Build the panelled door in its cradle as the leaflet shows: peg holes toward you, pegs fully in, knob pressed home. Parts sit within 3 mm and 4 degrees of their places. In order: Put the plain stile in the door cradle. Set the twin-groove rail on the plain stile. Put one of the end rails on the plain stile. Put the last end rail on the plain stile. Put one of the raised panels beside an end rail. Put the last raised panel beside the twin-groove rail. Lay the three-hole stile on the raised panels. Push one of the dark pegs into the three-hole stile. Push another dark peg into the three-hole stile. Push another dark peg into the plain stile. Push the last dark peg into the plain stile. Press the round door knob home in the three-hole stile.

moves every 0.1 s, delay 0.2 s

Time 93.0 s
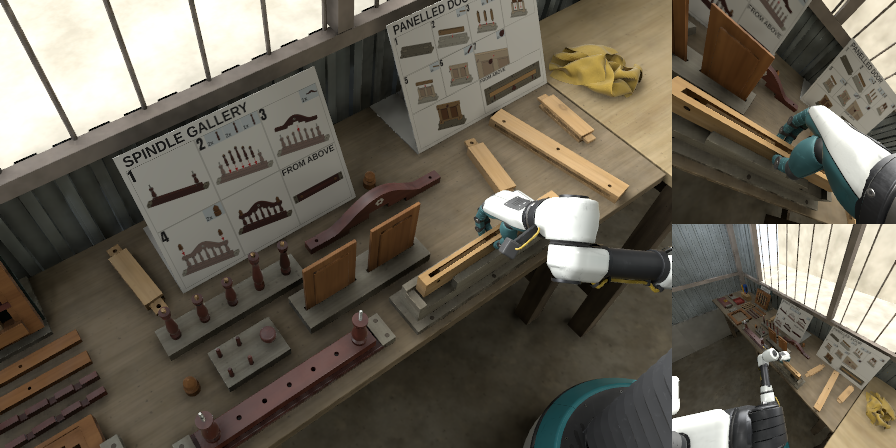C555 R574732412499600507446494584019t515528624i523562625m506563625r490543556l478542551e665707383

R501504499
R501504499
R501504499
R501504499
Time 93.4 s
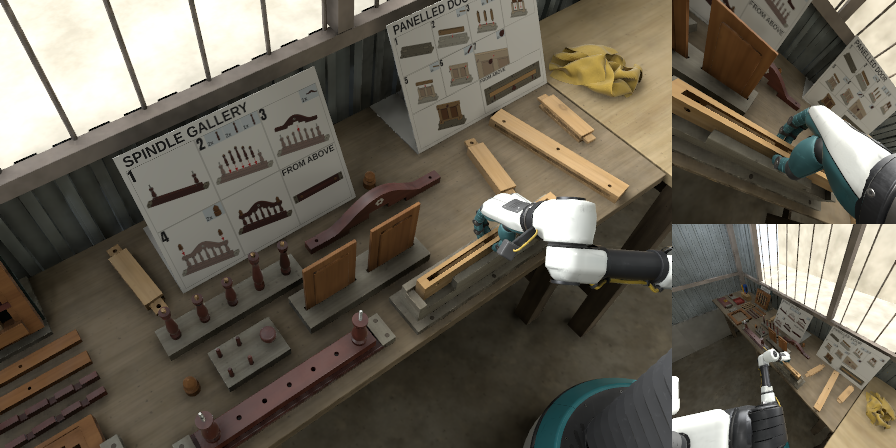C555 R573734412499600507446494584019t515528624i523562625m506562625r490543556l478542551e665708383

R502505499
R500498499500500500500
R500498499
hold
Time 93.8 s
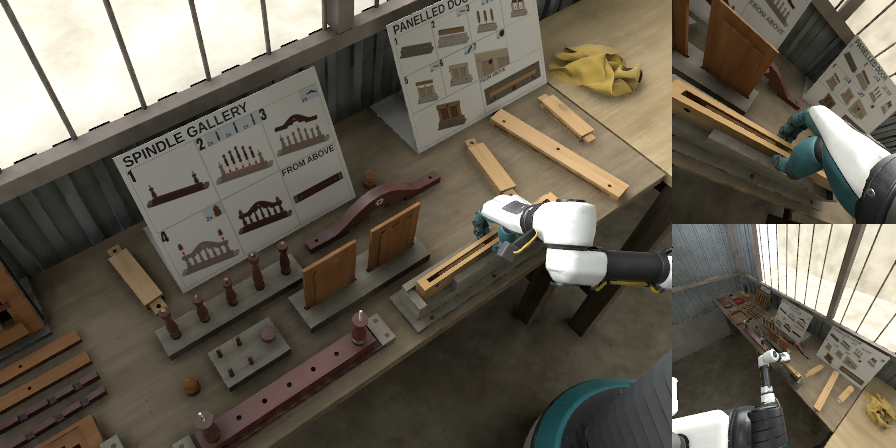C555 R574734412498600507446494584019t515528624i523561625m506562625r490543556l478542551e665708383

hold
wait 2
R502495499
R502492499
R501490499
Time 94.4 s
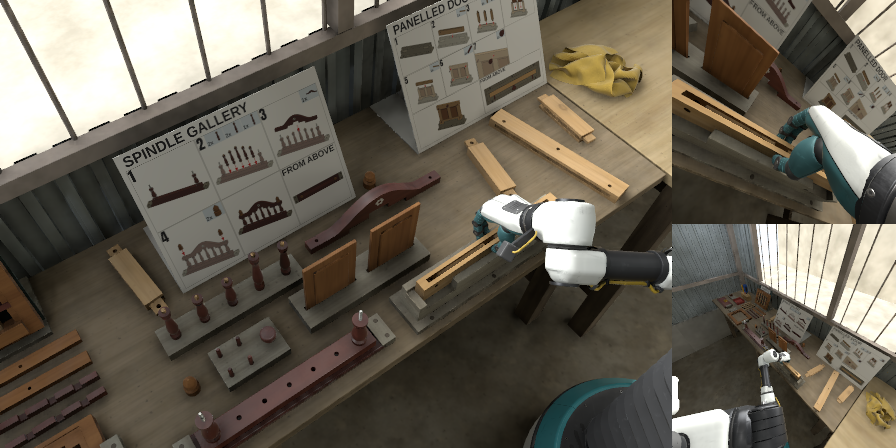C555 R573734412499600507446494584019t515528624i523561625m506562625r490543556l478542551e665708383

R501490499
Rt503517496
hold
hold
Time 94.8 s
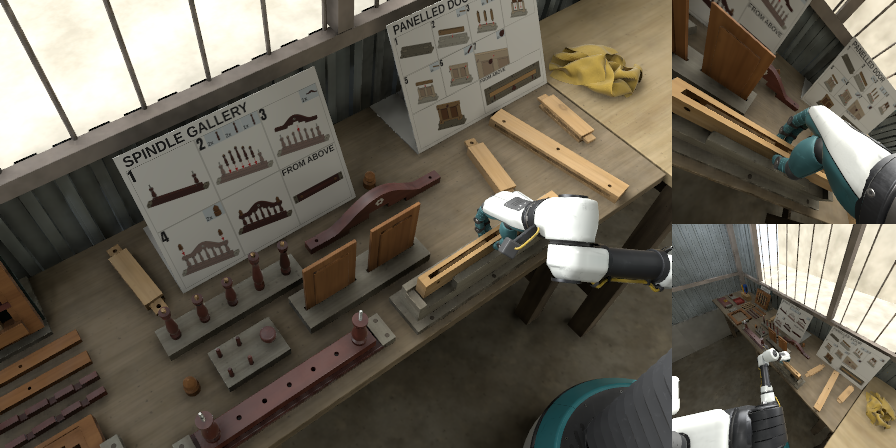C555 R574732412498600507446494584019t515528624i523561625m506562625r490543556l478542551e665707383

hold
hold
R500498499
R498498498
R498499498499500500500
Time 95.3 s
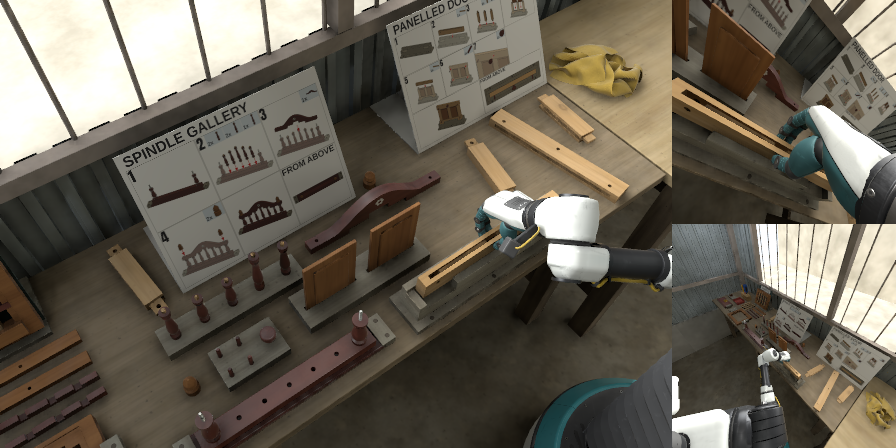C555 R574732412499600507446494584019t515528625i523561625m506562625r490543556l478542551e665707383

R499501499498501500500
R501503500497501500500
R501503500
R501503499
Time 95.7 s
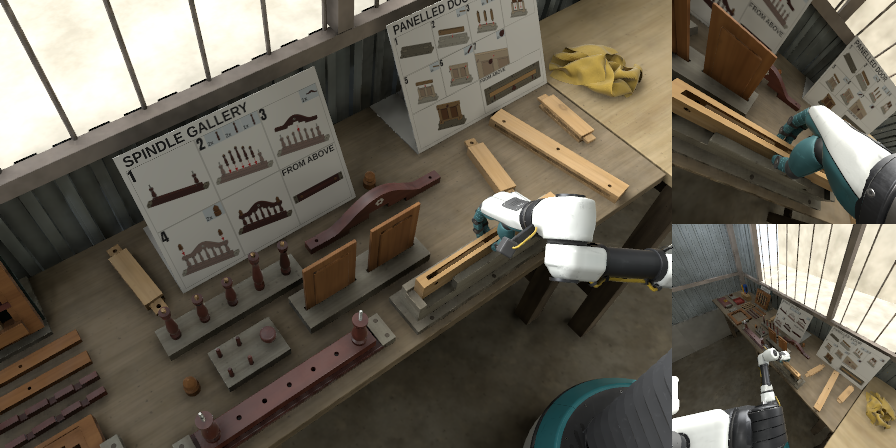C555 R573733412499600504447496585019t515528625i523561625m506562625r490543556l478542551e664707383

R501504499
R501504498
R501503499
R500502499
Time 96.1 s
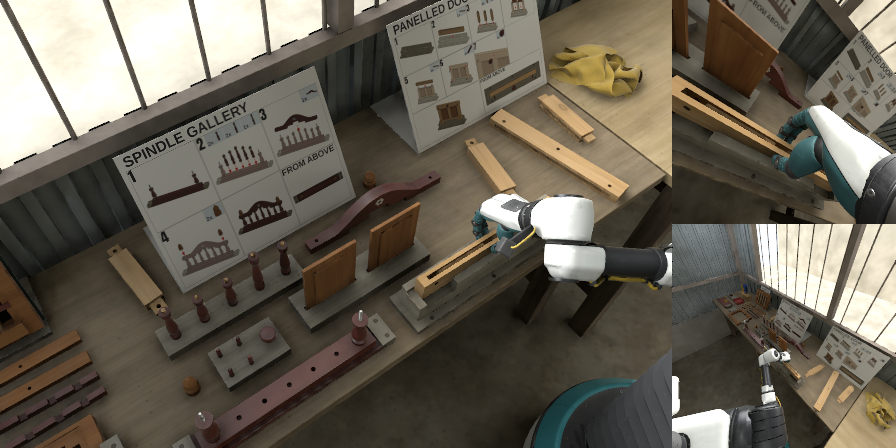C555 R573735412499600503447496585019t515528624i523561625m506562625r490543556l478542551e665707384

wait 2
R501499499
hold
Rt502513496i499494498m500494497
Rt501504499i500498499m500498499
Rt500499500i500501500m500501500
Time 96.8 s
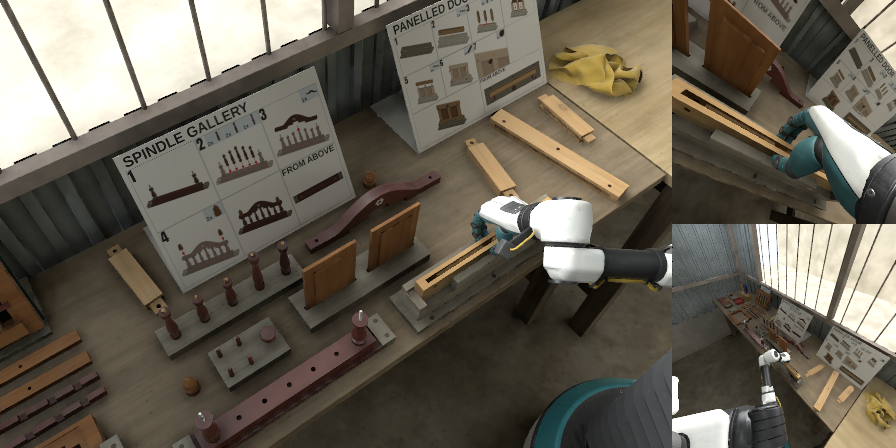C555 R573736412499600503447497585019t515528624i523562625m506563625r490543556l478542551e665707384

Rt500497500i500503500m500503500
Rt500494500i500505500m500505500
Rt500483500i500516500m500517500r500498504l501498502
Rt500472499i500524500m500522500r500499504l500499503
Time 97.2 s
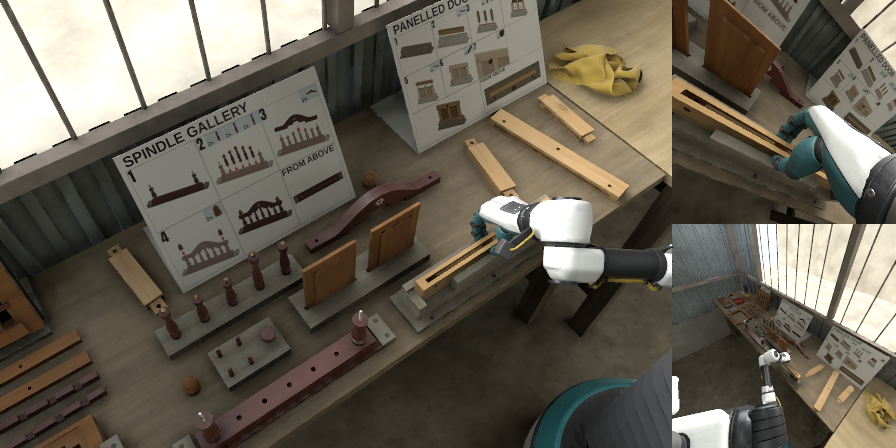C555 R573736412499600503447497585025t515526624i523565625m506566625r490543556l478542551e665707384

Rt501474499m500519500r500498507l501498505
Rt500490500l500499503
Rt500502500i500503500m500503500r500500504l501498503
Rr500500502l501499503
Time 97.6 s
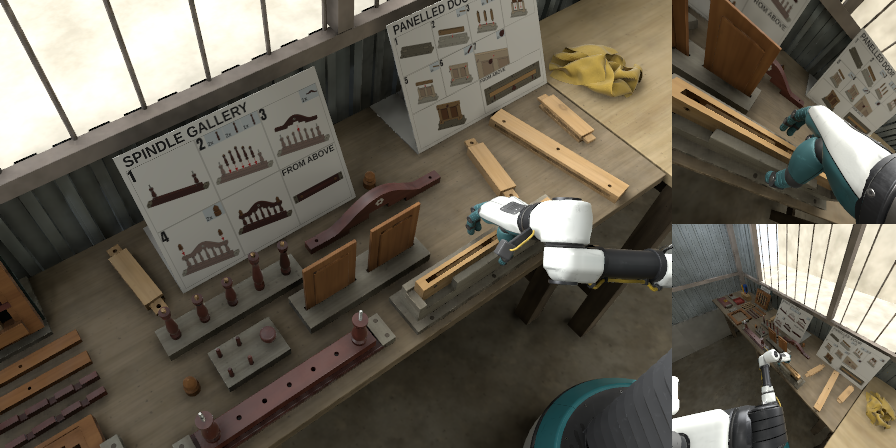C555 R573736412499600503447497585074t515499624i523588625m506588625r490541562l478540556e665707384

Rt500504500r500500502
hold
Rr500500502l500500501
R501497499
R501489500
R501480503500501500500
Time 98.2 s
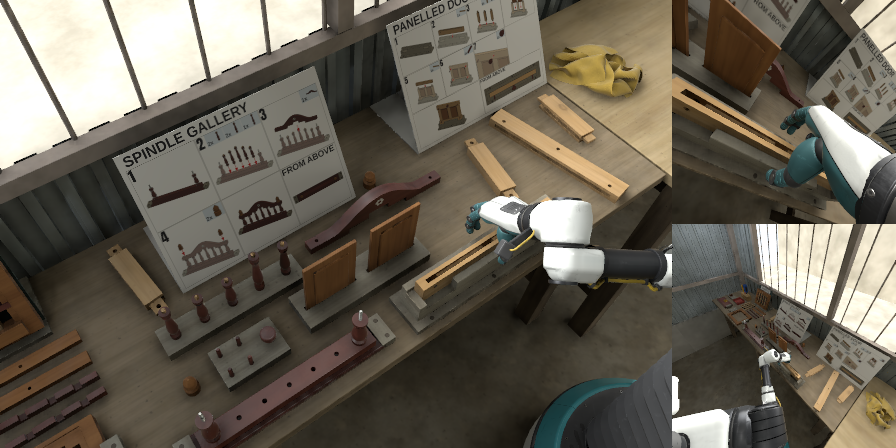C555 R573736412499600503447497585069t515505624i523589625m506588625r490541566l479539559e665707384

R503473512500504500500
R506472524500508501500
R511480541500514501500
R515489554500518500500
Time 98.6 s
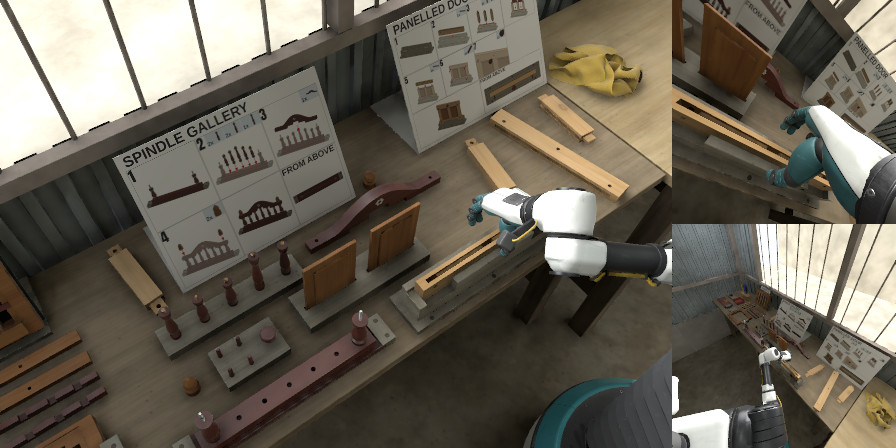C555 R574729415499600503450497587069t515505624i523589625m506588625r490541566l479539559e663707388

R519500560500520499500
R521506561501521499500
R524512558501521499500
R526515557501521499500
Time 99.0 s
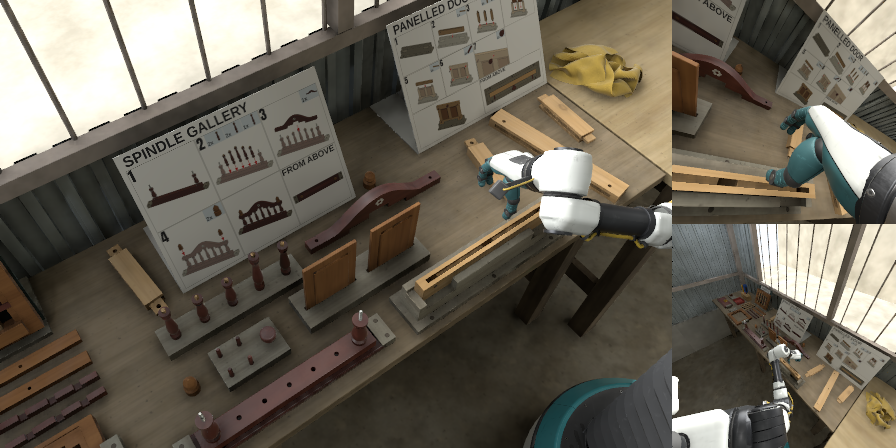C555 R580726437499600503473497596069t515505624i523589625m506588625r490541566l479539559e663704408

R528516556501521500500
R529517555501520500500
R532516555500521500500
R534515553499522500500
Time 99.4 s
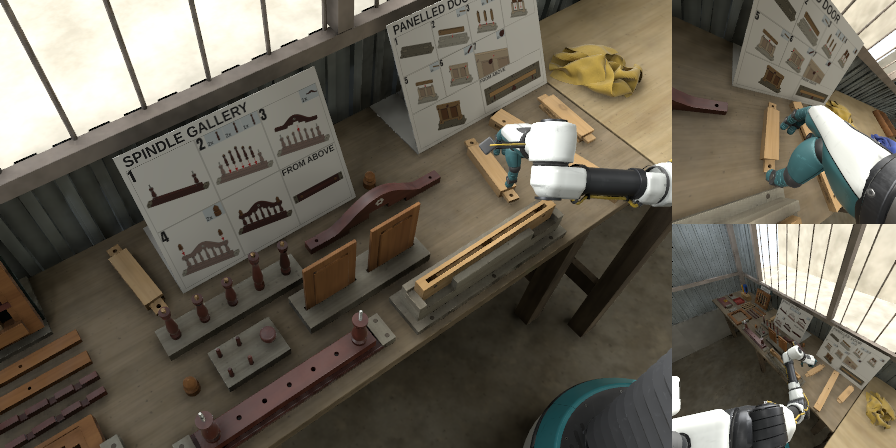C555 R590733461501600504503496600069t515505624i523589625m506588625r490541566l479539559e669699425

R538512552499524500500
R541509550499524500500
R545506548499525500500
R546503546499526500500
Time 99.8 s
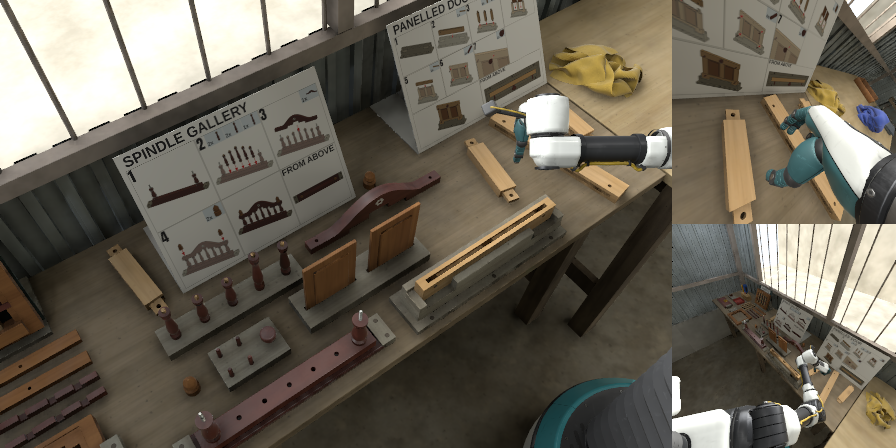C555 R604740483502600502534498594069t515505624i523589625m506588625r490541566l479539559e675690440

R548500543499527501500
R548498540500527501500
R545496534500525501500
R538495528500522501500
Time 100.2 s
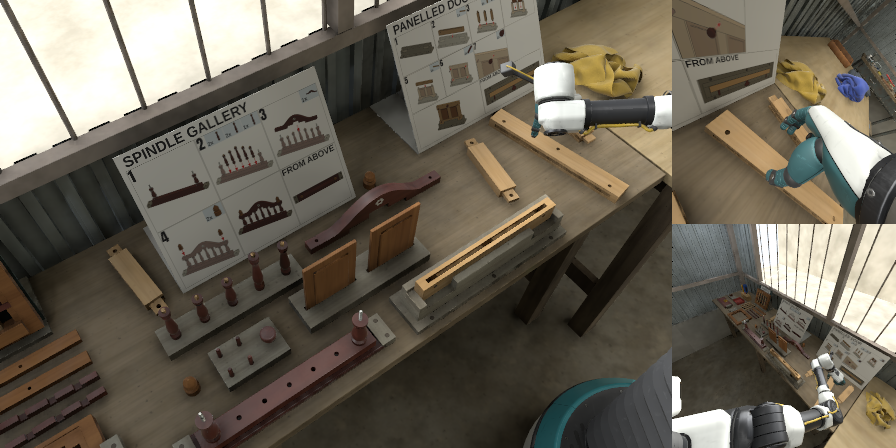C555 R623741502501600500566500575069t515505624i523589625m506588625r490541566l479539559e681679452

R529494520501517500500
R520496512501511500500
R511497505500506500500
R504497501500502500500
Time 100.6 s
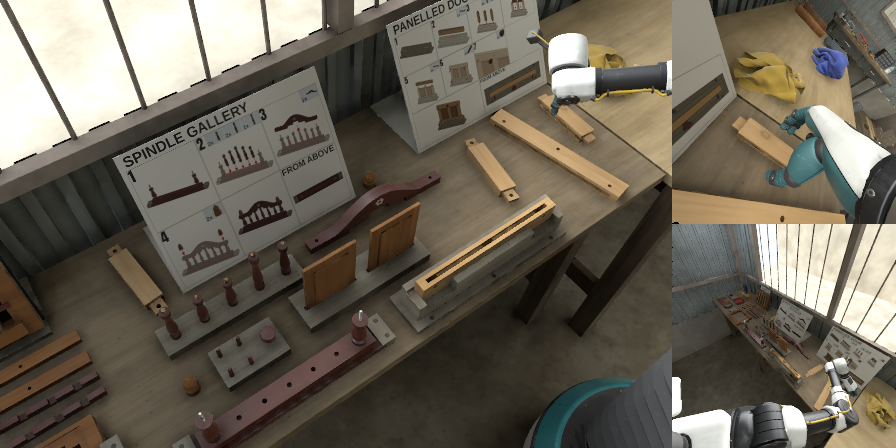C555 R637741513500600500584500554069t515505624i523589625m506588625r490541566l479539559e683671458

hold
hold
hold
R501498498
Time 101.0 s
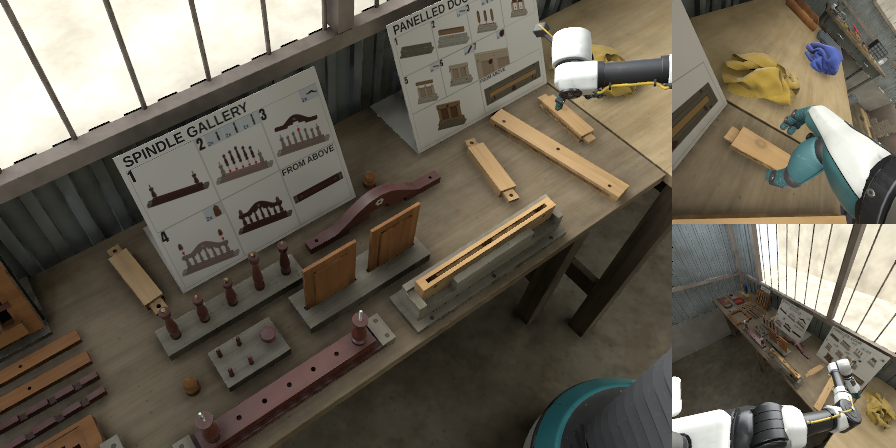C555 R638740514500600500586500551069t515505624i523589625m506588625r490541566l479539559e684670458

hold
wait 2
R501507498t500506500i500495500m500495500
R501516498
R501524497m500495500
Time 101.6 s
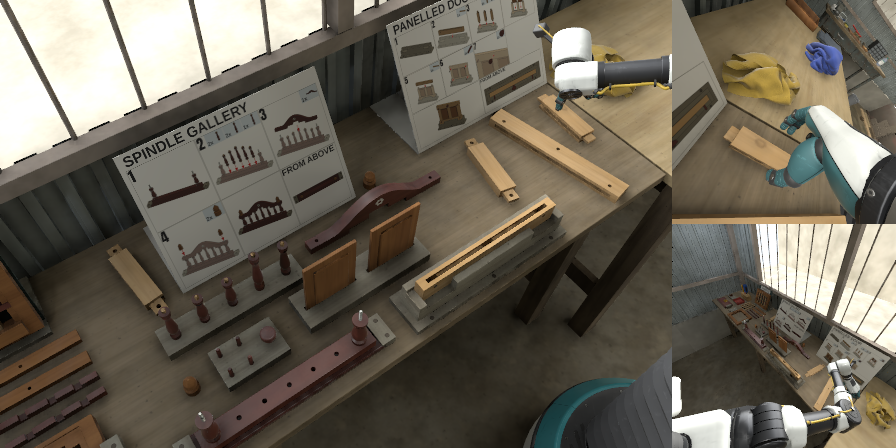C555 R639741514500600500586500551067t515506624i523588626m506588625r490541566l479539559e683671458

R501524498t500505500i500495500m500495500
R501521497t500504500i500495500m500495500
R501514498t500504500i500495500m500495500
R500508498t500504500i500495500m500495500
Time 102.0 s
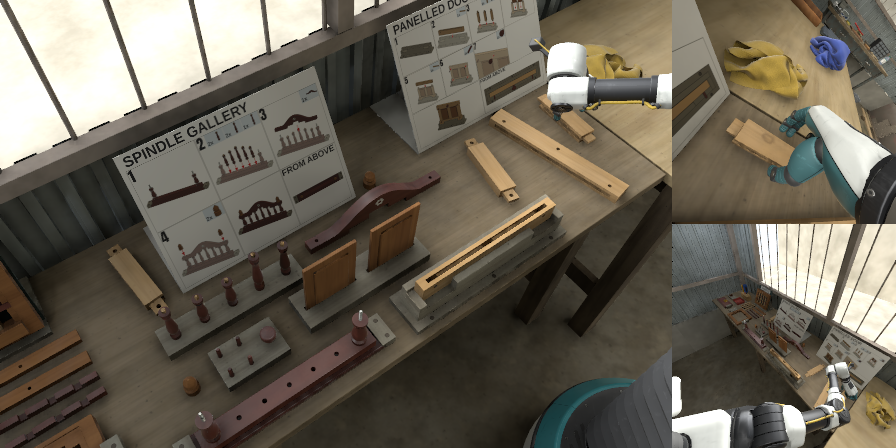C555 R639752514500600500586500551053t515513624i523581625m506581625r490541566l479539559e678680451

R500504498t500504500i500495500m500495500
Rt500504500i500495500m500495500
Rt500504500i500495500m500495500
Rt500504500i500495500m500495500
